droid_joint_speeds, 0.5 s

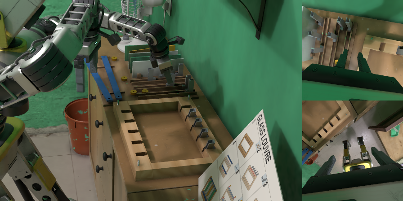R joints 125 21 -83 111 128 -96 94, 278 -24 326, 0 0 -100, 0 -100 0, 110. L joints 72 76 -73 106 -117 88 52, 447 447 118, 24 31 -92, 40 -90 -19, 32. Torso joints 375. Base. Camera 638 -1161 941, -13 86 -50, 98 18 5

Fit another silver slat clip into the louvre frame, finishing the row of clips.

[0.00, 0.00, 0.00, 0.00, 0.00, 0.00, 0.00, 0.00, -0.19, 0.74, -0.04, -0.10, 0.51, -0.71, -0.66, 0.71, 0.000, 0.000, 0.000, 0.000]
